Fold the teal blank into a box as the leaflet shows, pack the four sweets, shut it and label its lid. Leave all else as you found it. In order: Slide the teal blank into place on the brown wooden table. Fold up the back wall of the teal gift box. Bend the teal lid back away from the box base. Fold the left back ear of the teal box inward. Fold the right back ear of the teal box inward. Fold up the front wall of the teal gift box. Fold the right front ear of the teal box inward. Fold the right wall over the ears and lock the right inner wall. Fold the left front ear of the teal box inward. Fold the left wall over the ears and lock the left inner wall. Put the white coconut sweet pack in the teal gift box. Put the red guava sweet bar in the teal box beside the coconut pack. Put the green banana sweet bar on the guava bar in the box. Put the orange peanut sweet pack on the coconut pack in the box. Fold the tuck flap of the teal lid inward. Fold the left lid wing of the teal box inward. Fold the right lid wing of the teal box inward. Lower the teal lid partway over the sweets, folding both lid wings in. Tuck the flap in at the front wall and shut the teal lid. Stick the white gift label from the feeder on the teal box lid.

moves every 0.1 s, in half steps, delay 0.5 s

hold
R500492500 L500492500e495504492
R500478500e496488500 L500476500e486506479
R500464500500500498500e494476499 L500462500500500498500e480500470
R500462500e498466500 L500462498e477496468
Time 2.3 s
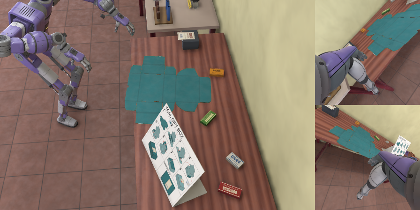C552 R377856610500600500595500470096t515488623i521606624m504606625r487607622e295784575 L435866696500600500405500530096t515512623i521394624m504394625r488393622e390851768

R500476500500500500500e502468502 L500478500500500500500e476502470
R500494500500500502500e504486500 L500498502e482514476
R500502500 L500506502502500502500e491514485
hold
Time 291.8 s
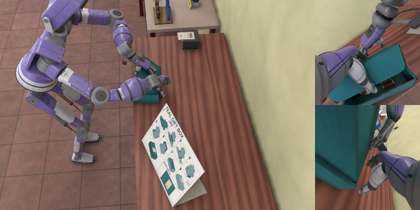C552 R501884585536593500511496599080t515499624i521594625m504594625r487595622e416837533 L472873601502599489400502506096t513509623i521396625m504393625r488395622e427828682

R430450494514520523500 Lr501504502
R428452498514520523500
R432458500512520521500 Li500513503
R432470502510516519500 L490506501500500504500m501508501r500504501
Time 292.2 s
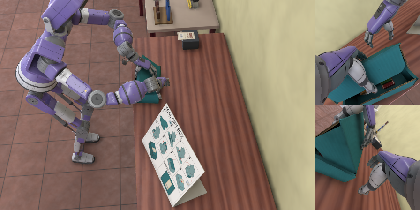C552 R495873573520598505528489596080t515499624i521594625m504594625r487595622e412834522 L472873601502599489400502506096t513509623i520396625m504394625r488395622e427828682

R433494504509512515500 L484492501499500494500
R445508505505508510500 L484484501499500490500
R467516505 L492490499500500496500r500500499
R484518503 L498500500502500504500i500506501m500499500r500497499
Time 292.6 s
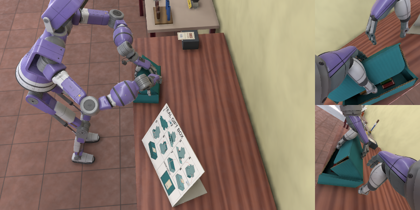C552 R480863573507599512544486589080t515499624i521594625m504594625r487595622e403832511 L472873601502599489400502506096t513509623i520396625m504394625r488394622e427828682

R488518501500498500500 L500506500501500508500i500504501m499495500
R490516501i501500500 L500506500m499494499
R494510501 Lt501497500i500503500m499495499r500499500
R498506500498500500500 Li500501500
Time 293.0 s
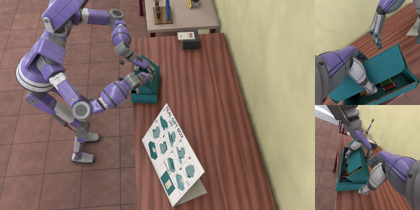C552 R467862574499599517552486584080t515499624i521594625m504594625r487595622e396833505 L470871602508599489401509506092t513509623i521403627m505400626r488398623e426828683

R500504500 L502502500i500500499m500499500
L502502500500500502500t501497501i500501500
Ri501499501
L502500500i499503501
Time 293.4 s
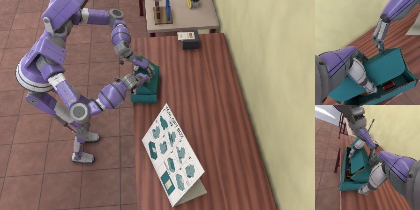C552 R465864574499599517552486584080t515499624i520595625m504594625r487595622e395834504 L469872601505599489400506506093t513508623i521404627m504395626r488395622e426828683

hold
Ri501499500 Lt502497501i499502501
Li499500500
Lt502497500i500499499
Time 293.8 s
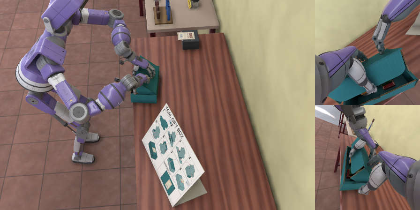C552 R465864574499599517552486584080t515499624i521595625m504594625r487595622e394834504 L469872602504599489400505506095t514508623i521404626m504394625r488395622e426828683

Ri501498500 Lt501497500i500498499
hold
Li500498500
Li501496500
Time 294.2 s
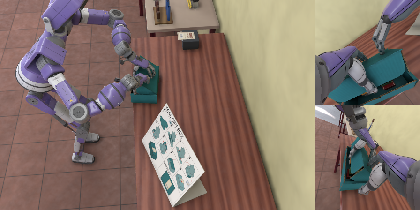C552 R465864574499599517552486584080t515499624i521595625m504594625r487595622e394834504 L469872602504599489400505506095t514509623i520404627m504394625r488395622e426828683

Li501494499
Li501494499
Li500496499
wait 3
Ri501498501
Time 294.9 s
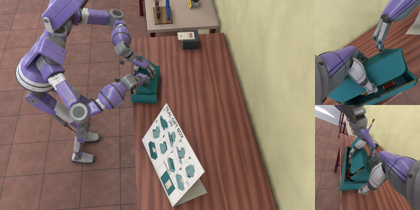C552 R465864574499599517552486584080t515499624i521595625m504594625r487595622e394834504 L469872602504599489400505506096t515508623i521396625m504394625r488395622e426828683

hold
hold
hold
hold
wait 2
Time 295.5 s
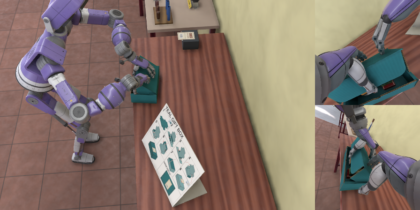C552 R465864574499599517552486584080t515499624i521594625m504594625r487595622e394834504 L469872602504599489400505506096t514509622i521394624m504394625r488395622e426828683

Ri501498500
hold
hold
hold
hold
Ri501498500
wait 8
Ri501497501
hold
hold
hold
hold
hold
hold
Lt500497501
hold
hold
hold
hold
Ri501498500
hold
hold
hold
hold
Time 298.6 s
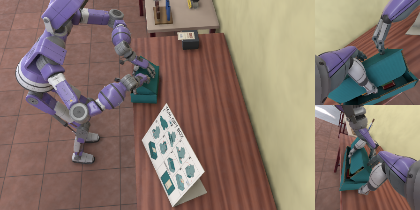C552 R465864574499599517552486584080t515499624i521594625m504594625r487595622e394834504 L469872602504599489400505506096t514510623i521394624m504394625r488395622e426828683

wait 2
Ri500497500
hold
R498508500500500500500 L498502500501500494500t501492503i500508501m500505500r500504499
R496514502500502500500 L496502502499502484500t501493502e495502510
R492520501 L492504503498502478500t501494502i500507501m500505500r500503499
R488522501498500500500 L490504501498500474500t501497501m500505500r500505500
R486524501496500500500i501498501 L488508501498500474500i501500500m500501500
R486524501496500500500 L486510501498500478500t500490502i500503500m500501500r500506500
R488524501 L484512501498500482500t500480503i500508501m500503501
R488524503498500498500 L484510501499500484500t501470502i499514501m500506500
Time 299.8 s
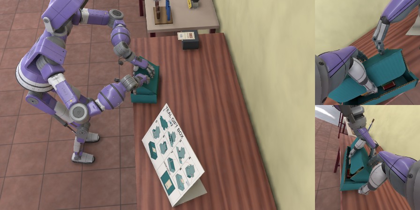C552 R464866574500598517553485584080t515499624i521594625m504594625r487595622e393834504 L469872602511599489401512507093t515508624i521402625m504398625r488398621e425829684

R490520501 L490508501499500488500t501473501m500506500
R494514501 Li500507500m500504500r499502500
R498510502 Lt500514498i501488499m500498500r499498500
L502498500t500520497i501486499
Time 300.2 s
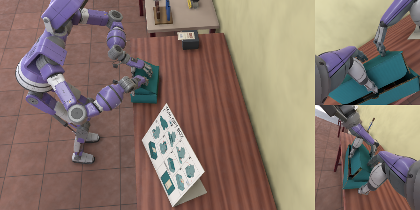C552 R462869574501599516553485584080t515499624i521594625m504594625r487595622e391836503 L466874602528595487405529507089t515507624i521405626m504401625r488404621e422834686

Lt500521496i500489499r500497500
Lt499510497
hold
Lt499503499
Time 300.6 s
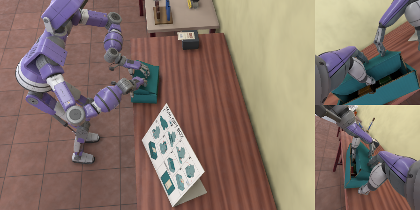C552 R460871574503599517553484583080t515499624i521594625m504594625r487595622e389836502 L465875602535593487407536507060t515487626i521417627m504407626r488406621e421836686

Lt499501500
Lt499500500
R498506500i500499501 L494500499t499499500
R496508502 L486496501t499499500e502494502
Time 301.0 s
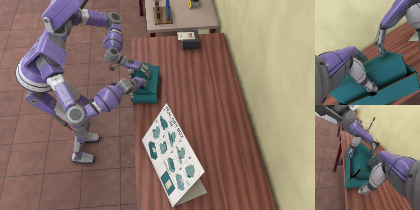C552 R460872574502599516553485583080t515499624i521594625m504594625r487595622e389836502 L465875602535593487407536506089t516508623i521404626m504404625r487403621e421836686

R494510501 L476490500t499499500
R492514501496498500500 L470480499
R492520501i501499500 L468466501t500497501
R492524501498500498500 L471444510502500502500
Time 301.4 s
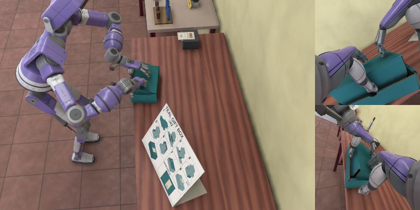C552 R460872574502599516553485583080t515499624i521594626m504594625r487595622e389836502 L465875602535593487407536506088t515507623i521404626m504404625r487403621e421836686

R492526501498500498500i501499499 L484426525504500504500e513462517
R492524501e494502497 L503420540505498506500e514446529
R496522502498500498500 L513434541507498509500e508450529
R498518500 L510466523e503472516
